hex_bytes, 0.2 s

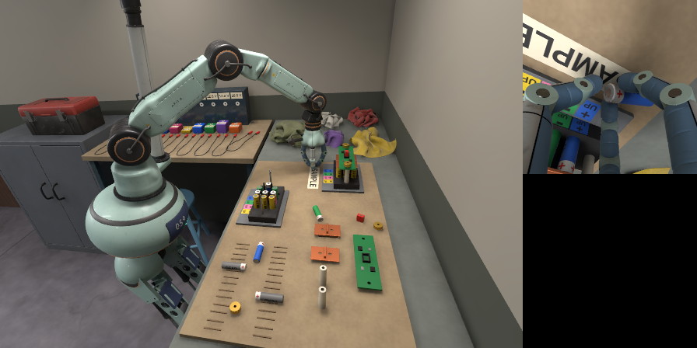R 156 554 1013, 0 100 -1, 21 1 98, 19, tips 0 -17 147, 16 8 147, -16 8 147. Base. Camera 1455, -5 50 87, 100 9 0

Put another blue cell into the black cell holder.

8028BA77297A8137FCE228008008007EC8047F8800800800800800800
